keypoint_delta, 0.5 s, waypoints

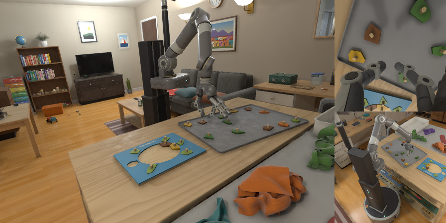R 194 378 1033, 0 100 -1, 79 -1 -61, 19, tips 0 -22 176, 30 123 158, 0 20 178, -30 125 157. Base. Camera 476, -2 32 95, 100 8 0

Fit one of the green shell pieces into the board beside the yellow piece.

R630522640492500497508500508t500500500i500502498m500500500r500500500 B500500500
